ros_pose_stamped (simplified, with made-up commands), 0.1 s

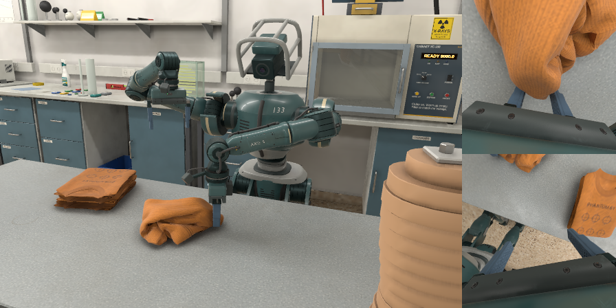R 343 -264 1045, 0 0 -100, 59 -81 0, 110. L 509 -23 822, 0 -1 -100, -91 -42 0, 44. Base. Camera 1359 322 1302, -90 -32 -29, -34 94 2
right_pose: {position: {x: 0.3433, y: -0.2635, z: 1.0446}, orientation: {x: -0.951, y: -0.308, z: -0.001, w: 0.000}}
right_gripper: {position: 0.1100}
left_pose: {position: {x: 0.5086, y: -0.0233, z: 0.8218}, orientation: {x: 0.843, y: -0.538, z: 0.002, w: 0.004}}
left_gripper: {position: 0.0439}
base: {forward: 0.0000, left: 0.0000, turn_left: 0.000}

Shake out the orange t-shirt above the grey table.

left_gripper: {position: 0.0339}
base: {forward: -0.0001, left: -0.0001, turn_left: 0.000}
